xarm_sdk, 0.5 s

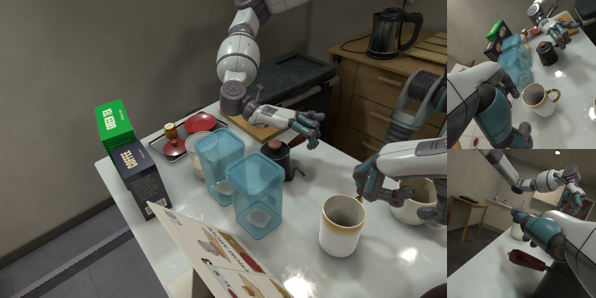R 507 -129 62, -28 52 -81, -2 84 54, 0, tips 84 118 99, 33 101 130, 7 105 137. L 650 189 207, 1 1 -100, -34 94 0, 35, tips 23 -20 140, 23 -96 141, 8 -54 93. Base. Camera 1008 289 618, -38 -67 -65, -80 58 -14
right.set_servo_cartesian([507.3, -129.2, 61.9, 146.1, -13.0, -170.3])
right.set_gripper_position(0)
right.move_thumb(83.7, 117.5, 98.9)
right.move_index(33.3, 100.5, 129.5)
right.move_middle(7.1, 104.8, 137.2)
left.set_servo_cartesian([650.4, 189.0, 207.3, 179.7, 0.5, -160.3])
left.set_gripper_position(251)
left.move_thumb(22.8, -19.9, 140.2)
left.move_index(23.1, -96.4, 141.3)
left.move_middle(8.4, -54.4, 92.7)
base.move(0.0, 0.0, 0.0)

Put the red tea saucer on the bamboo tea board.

right.set_servo_cartesian([515.5, -140.7, 134.2, 146.0, -13.1, -170.3])
right.move_thumb(83.7, 117.7, 98.8)
right.move_index(33.0, 100.0, 129.7)
right.move_middle(7.1, 105.0, 137.3)
left.set_servo_cartesian([650.2, 188.9, 206.5, 179.7, 0.5, -160.3])
